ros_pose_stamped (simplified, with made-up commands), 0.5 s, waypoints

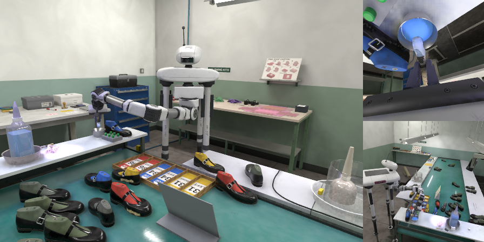R 255 -608 956, -52 -21 -83, 37 -93 0, 14. Base. Camera 1774 -180 1326, -97 8 -24, 8 100 2
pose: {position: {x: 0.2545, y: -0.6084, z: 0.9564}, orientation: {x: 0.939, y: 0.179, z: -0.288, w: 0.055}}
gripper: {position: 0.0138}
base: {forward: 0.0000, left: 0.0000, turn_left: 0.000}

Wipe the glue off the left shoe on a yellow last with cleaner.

pose: {position: {x: 0.2563, y: -0.6080, z: 0.9282}, orientation: {x: 0.939, y: 0.179, z: -0.287, w: 0.055}}
gripper: {position: 0.0004}
base: {forward: -0.0001, left: 0.0000, turn_left: 0.000}
